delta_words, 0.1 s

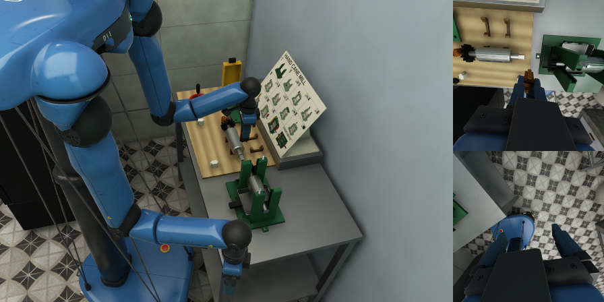R 74 1032 463, 0 100 0, -12 0 -99, 94. L 134 1014 1038, 1 100 0, 15 0 -99, 19. Base. Camera 1253, 4 73 68, 100 -6 0

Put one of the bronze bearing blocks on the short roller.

R right 0 tipaway 0 L right 21 up 15 near 56 tipnear 1 ccw 4 tipright 2 close 19 B500500500
